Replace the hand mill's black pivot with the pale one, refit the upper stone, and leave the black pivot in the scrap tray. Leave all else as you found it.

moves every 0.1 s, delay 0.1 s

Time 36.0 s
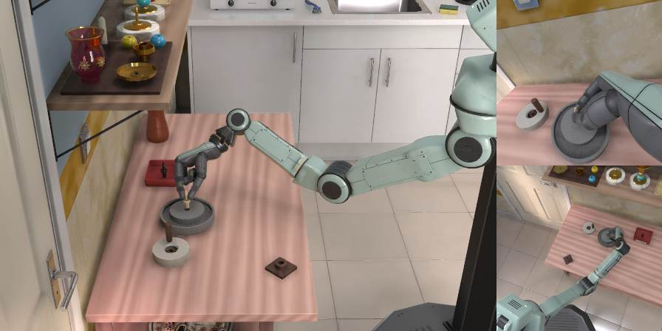C530 R457769659487574434402501520000t520544648i522566650m508554576r487552567e566758655

R500507500
R500506500
R500506500
hold
hold
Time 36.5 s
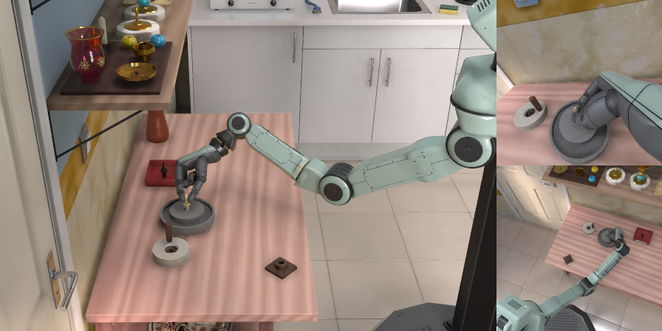C530 R457771660486574434402500520000t521544648i522566650m508554576r487552567e566758655

R501508499500500501500
R502511499t501514495
R502512500501500501500
R501512500501500501500
R501512499
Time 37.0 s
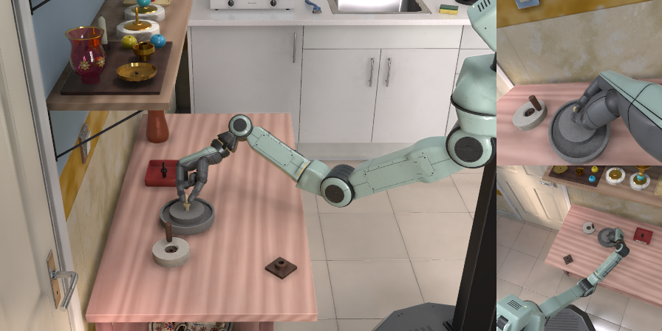C530 R457772660483574434402496520000t522544648i522566650m508554576r487552567e568760655

hold
hold
R501513499500500500500
R501515499501500500500t498514496
R501516499501500500500
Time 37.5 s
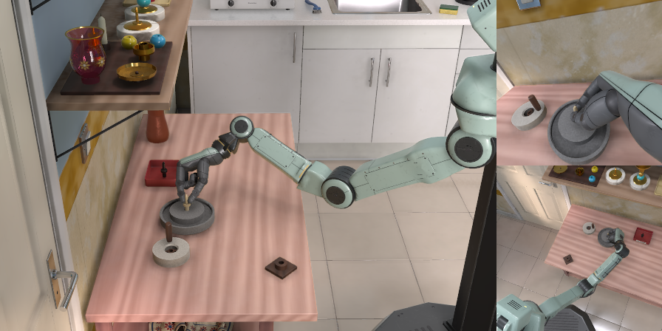C530 R457773660482573434402494521000t523544648i522566650m508554576r487552567e569762654

R501515499
R501515499
hold
hold
R500518498
R500521497501500499500
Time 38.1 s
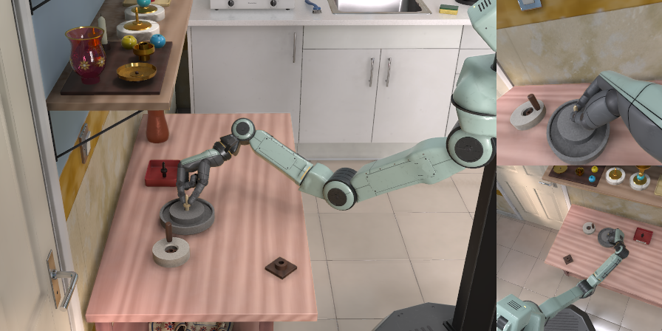C530 R457773660481573435402493521000t523544648i522566650m508554576r487552567e569762654

R501523497
R501523498500500498500
R500523499
R500522499
hold
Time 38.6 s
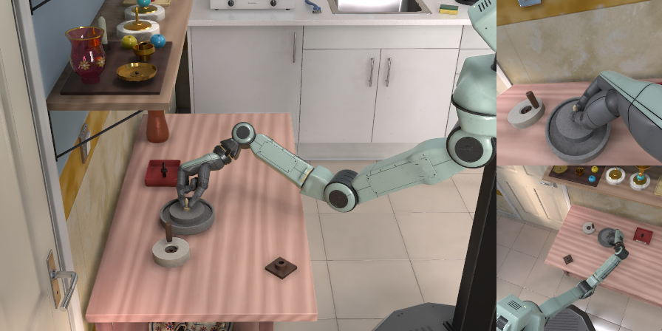C530 R457776660480573435403491521000t524544648i522566650m508554576r487552567e570763654

R501521498
hold
hold
R500515499
R500509499t498511497i502488496
